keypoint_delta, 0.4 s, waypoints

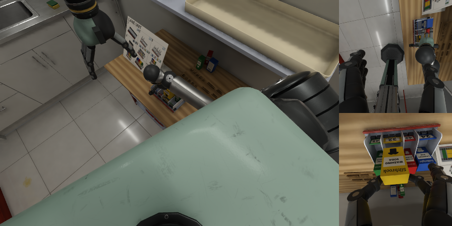R -5 641 459, 30 89 34, -71 -3 70, 52, tips 0 -36 145, 23 78 145, 0 34 146, -23 77 145. L -189 316 327, 0 100 0, 86 0 52, 126, tips 0 76 145, 23 -74 147, 0 -74 147, -23 -74 147. Base. Head -31 66. Camera 819, 0 91 40, 100 0 0

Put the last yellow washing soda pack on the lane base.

R505522504489501509511502489t500521495i500500500m500470491r500501500 L500500500 B500500500
